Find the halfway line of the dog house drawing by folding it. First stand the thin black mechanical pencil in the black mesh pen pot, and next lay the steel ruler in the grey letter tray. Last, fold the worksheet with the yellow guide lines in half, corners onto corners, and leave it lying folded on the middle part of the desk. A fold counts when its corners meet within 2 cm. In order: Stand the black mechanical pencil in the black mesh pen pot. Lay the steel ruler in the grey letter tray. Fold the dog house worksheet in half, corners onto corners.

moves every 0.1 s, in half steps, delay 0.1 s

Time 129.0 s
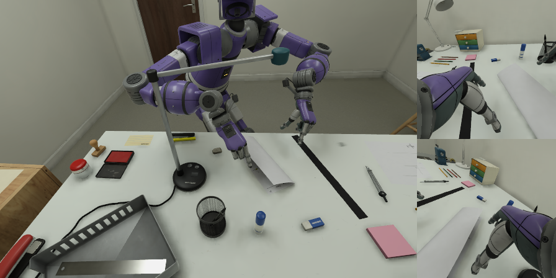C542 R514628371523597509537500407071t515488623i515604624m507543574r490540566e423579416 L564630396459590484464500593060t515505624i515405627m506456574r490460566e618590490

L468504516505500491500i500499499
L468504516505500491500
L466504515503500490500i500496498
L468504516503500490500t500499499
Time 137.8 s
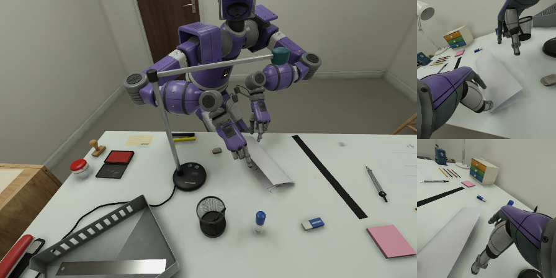C542 R514628371523597509537500407071t515488623i515604624m507543574r490540566e423579416 L533639411481598492463500593014t516464624i515413625m506456574r490460566e601595472

Lt499498500i500505500
Lt499498500i500505500
Lt500497500i500505500
Li500505500
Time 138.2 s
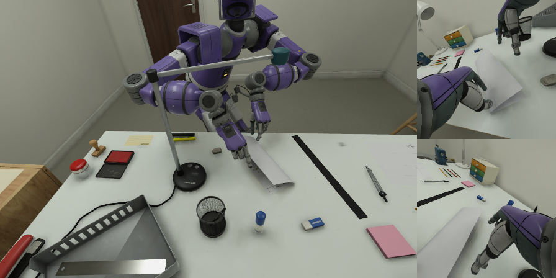C542 R514628371523597509537500407071t515488623i515604624m507543574r490540566e423579416 L533639411481598492463500593009t515462624i515419625m506456574r490460566e601595472

Lt500497500i500505500
Lt500497500i500505500
Lt500497500i500505500
Li500505500
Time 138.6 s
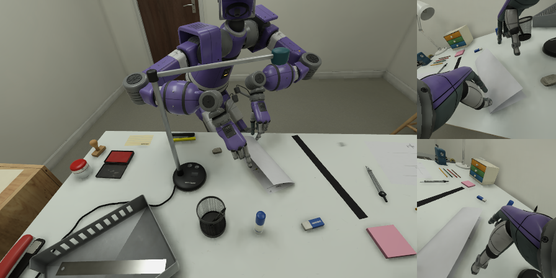C542 R514628371523597509537500407071t515488623i515604624m507543574r490540566e423579416 L533639411481598492463500593002t515458624i515425625m506456574r490460566e601595472

Li500505500
Li500505500
Lt501499500i500501500
Lt520494498i500487501m499501510r500501503
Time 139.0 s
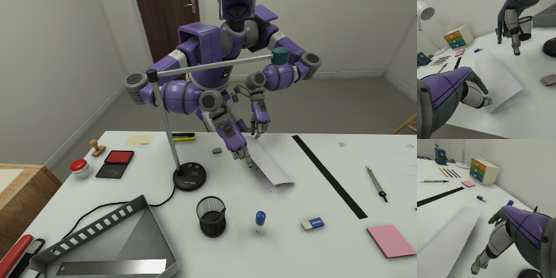C542 R514628371523597509537500407071t515488623i515604624m507543574r490540566e423579416 L533639411481598492463500593000t515457624i515430626m506456574r490460566e601595472

Lt540477486i500460495m498481540r499498524
Lt544463472i509437478m496432549r495464551
Lt526455460i511444472m499400521r492410537
Lt501460463i508472482m500411485r494406508
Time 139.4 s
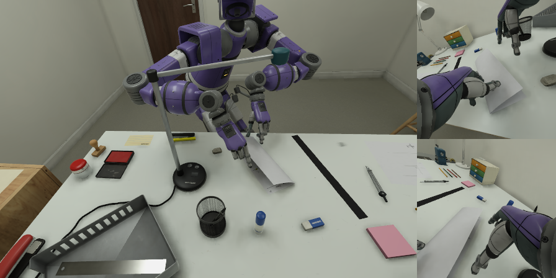C542 R514628371523597509537500407071t515488623i515604624m507543574r490540566e423579416 L533639411481598492463500593031t566414591i524363604m503374622r484399621e601595472

Lt493475477i504492493r498438484
Lt495489489i501500500m501486487r500483491
Lt498503503i496516513m500513510r500501500
Lt495518511i491547526m499557523r502538515
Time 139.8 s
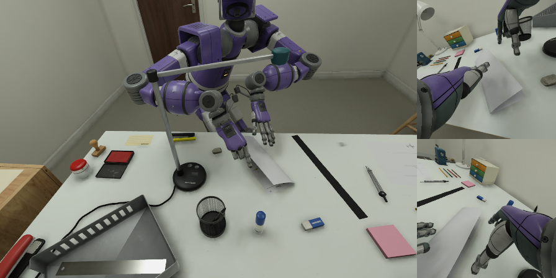C542 R514628371523597509537500407071t515488623i515604624m507543574r490540566e423579416 L533639411481598492463500593022t558400578i523370610m504358612r483367608e601595472

Lt486532513i492578522m500596498r505582499
Lt474542504i497572508m502587463r506586465
Lt471538495i500545498m504547450r505554448
Lt480526494r502515461
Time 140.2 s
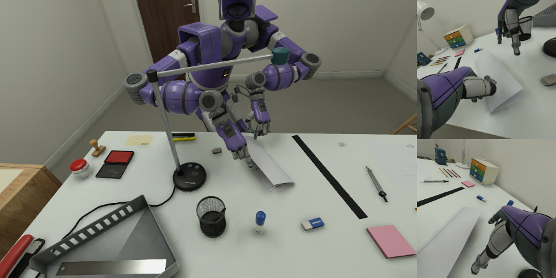C542 R514628371523597509537500407071t515488623i515604624m507543574r490540566e423579416 L533639411481598492463500593000t534441586i517447626m506455586r489459581e601595472

Lt489512495m500501490
Lt496504498i501503499m500500497
L500502500t498502499i500503499
L499508502494500498500t498503499i500499500
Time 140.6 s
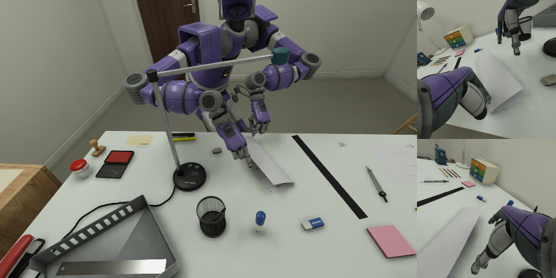C542 R514628371523597509537500407071t515488623i515604624m507543574r490540566e423579416 L533639411481598492463501593000t523454581i517452625m506456574r490460566e601595472

L499514504489500495500t498502499i500501500
L498518506485500494500
L498518508483500493500
L498518508483502493500
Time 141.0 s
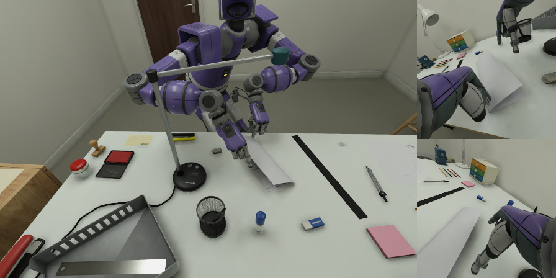C542 R514628371523597509537500407071t515488623i515604624m507543574r490540566e423579416 L533642412485597483464511593000t521456580i517452625m506456574r490460566e601598474

L498516506485502494500
L497514503489500497500
L497512503492500498500
L499514502
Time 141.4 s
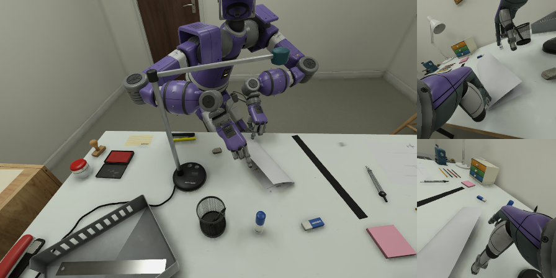C542 R514628371523597509537500407071t515488623i515604624m507543574r490540566e423579416 L532645412487596474465520591000t521456580i517452625m506456574r490460566e600601475

L502516501
L502516501e499502502
L502514501
hold
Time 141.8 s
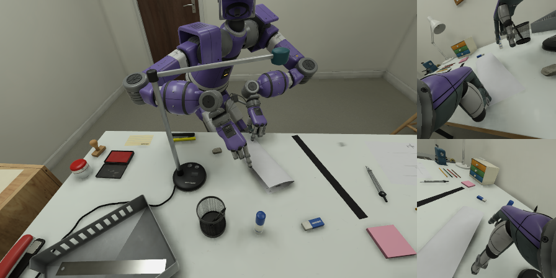C542 R514628371523597509537500407071t515488623i515604624m507543574r490540566e423579416 L533647412487596474465521591000t521456580i517453624m506456574r490460566e600601476

Li500499500
hold
hold
hold
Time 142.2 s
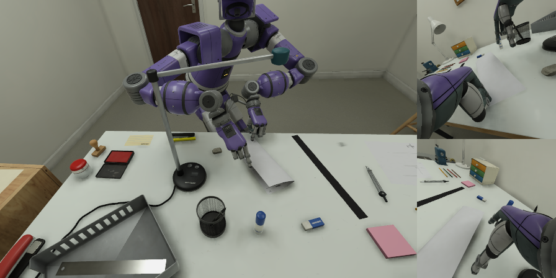C542 R514628371523597509537500407071t515488623i515604624m507543574r490540566e423579416 L533648412487596474465521591000t521456580i518454624m506456574r490460566e600601476

Li499497501
hold
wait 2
L500512500
L502514501501500498500
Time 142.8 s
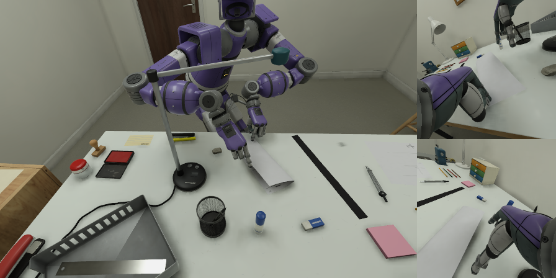C542 R514628371523597509537500407071t515488623i515604624m507543574r490540566e423579416 L533647412487596473465521591000t521456580i517453624m506456574r490460566e600602476

L501498502i499497501
L502480501i499496501
L506470487e505480491
L511474476i500499500e505476489
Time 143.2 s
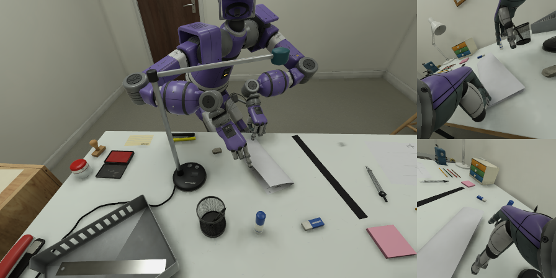C542 R514628371523597509537500407071t515488623i515604624m507543574r490540566e423579416 L534644411488596474465521591000t521456580i517453624m506456574r490460566e601600475

L515492469i500499500e502484492
L515508469
L508520479i500498501
L504528493i500498501
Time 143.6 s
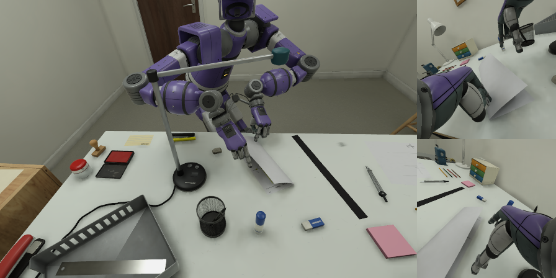C542 R514628371523597509537500407071t515488623i515604624m507543574r490540566e423579416 L536646406488596474465521591000t521456580i518453624m506456574r490460566e601598474

L502528501
L501524502
L499518502
R501502498 L499514502i499499500
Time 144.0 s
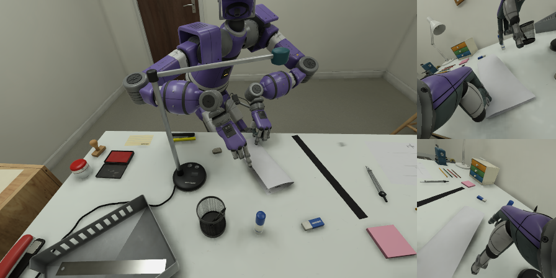C542 R514628371523597509537500407071t515488623i515604624m507543574r490540566e423579416 L536647406488595473465522591000t521456580i518453624m506456574r490460566e601600475

L499498502e501492496
L502480501i499498500e502482492
L506470487e503478490
L509476476i500500501e501482490
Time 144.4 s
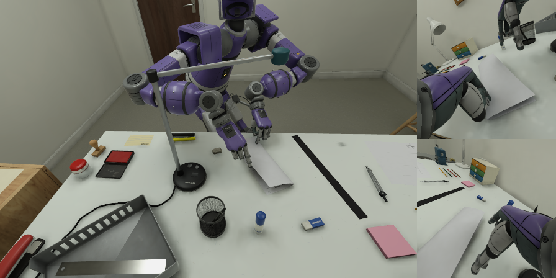C542 R514628371523597509537500407071t515488623i515604624m507543574r490540566e423580416 L536644405488596474465521591000t521456580i517452624m506456574r490460566e601598474

L512492468
L512508468
L508520479
L504528493
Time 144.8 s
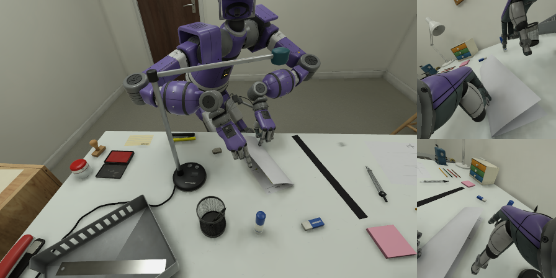C542 R514628371523597509537500407071t515488623i515604624m507543574r490540566e423580416 L538645399488596474465520591000t521456580i517452624m506456574r490460566e601597473

L502528501
L501524502
L499518502i499497501
L499516502
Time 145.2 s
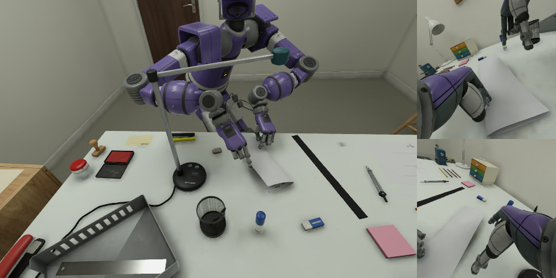C542 R514628371523597509537500407071t515488623i515604624m507543574r490540566e423580416 L539647399488595473465522591000t521456580i517453624m506456574r490460566e600599474

L499498502e501492496
L502480501e504482493
L506470487i500501500e503478490
L509476476i500503499e501482490
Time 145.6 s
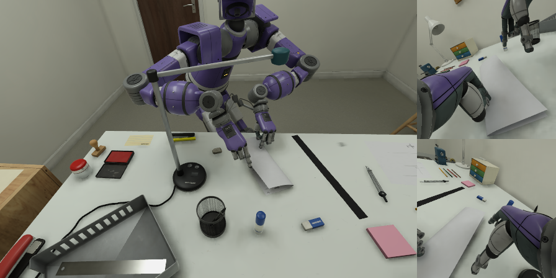C542 R514628371523597509537500407071t515488623i515604624m507543574r490540566e423580416 L539644397488596474465521591000t521456580i517451625m506456574r490460566e601596473

L512492468i500502499e497488491
L511508470
L508520479i500500501
L502528492i500502500
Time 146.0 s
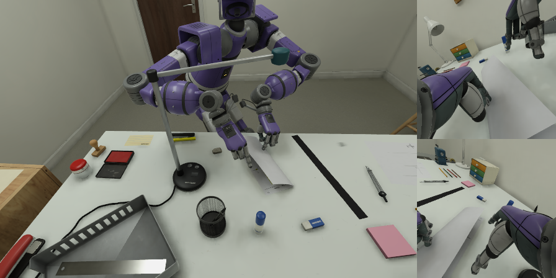C542 R514628371523597509537500407071t515488623i515604624m507543574r490540566e423580416 L541645392488596474465520591000t521456580i517452624m506456574r490460566e600596472

L500528500i500501500
L501524502
L501518502i500498501
L501514502
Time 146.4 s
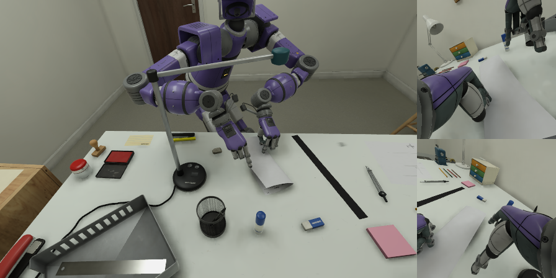C542 R514628371523597509537500407071t515488623i515604624m507543574r490540566e423580416 L541647392488595473465522591000t521456580i517454624m506456574r490460566e599598472

L502498501
L502480499i499497501e504482493
L506470487
L509472478i500499500
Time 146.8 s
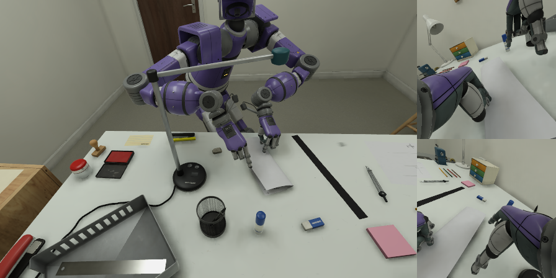C542 R514628371523597509537500407071t515488623i515604624m507543574r490540566e423580416 L542644391488596474465521591000t521456580i517451625m506456574r490460566e600595471

L508486481
Li500501500
Li500501500
hold
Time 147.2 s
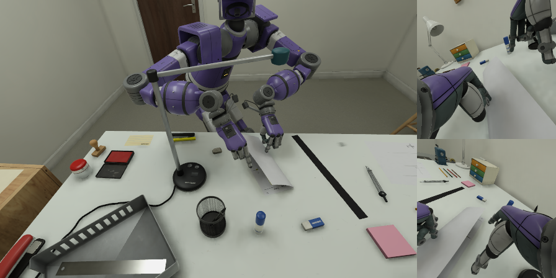C542 R514628371523597509537500407071t515488623i515604624m507543574r490540566e423580416 L543643389488596474465521591000t521456580i517452625m506456574r490460566e600594471

L500500500
hold
L501500498
L511496493500512500500i500499500
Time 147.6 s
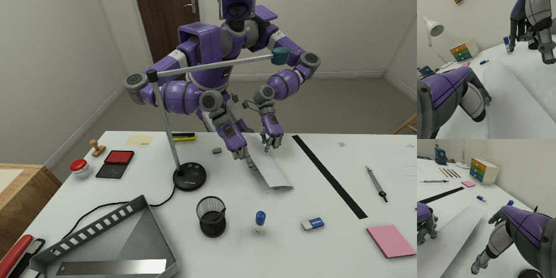C542 R514628371523597509537500407071t515488623i515604624m507543574r490540566e423580416 L543643389488596474466521592000t521456580i517453624m506456574r490460566e600594471

L522494484499524502500
L530500476499520502500i500499500
L529512471
L514522481e495502496
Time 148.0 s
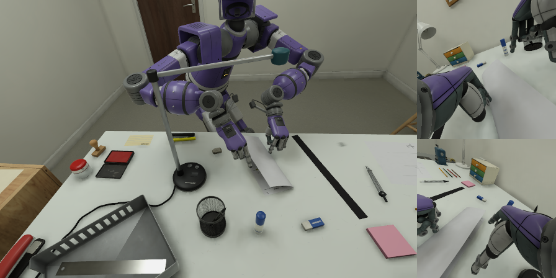C542 R514628371523597509537500407071t515488623i515604624m507543574r490540566e423580416 L548644384485596475476521595000t521456580i518454624m506456574r490460566e603592472

L502526492i500498501
L496526499
L496526499
L496516499i499499500
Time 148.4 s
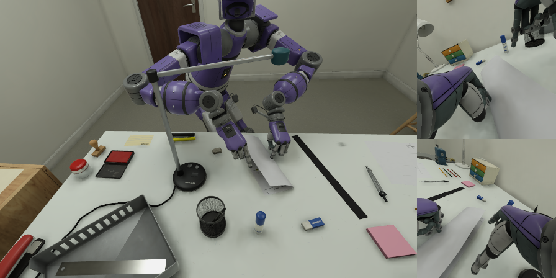C542 R514628371523597509537500407071t515488623i515604624m507543574r490540566e423580416 L547647383484596475476521595000t521456580i518454624m506456574r490460566e601594472

L498510501
L501498502
L504484499i499497501
L508474488
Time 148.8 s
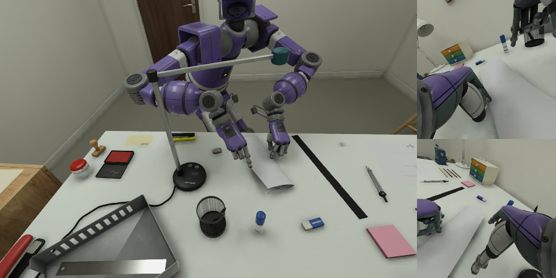C542 R514628371523597509537500407071t515488623i515604624m507543574r490540566e423580416 L548646383484596475476521595000t521456580i517454624m506456574r490460566e602593472

L509472476i500498501
L512484468e493480483
L509500469
L504514480
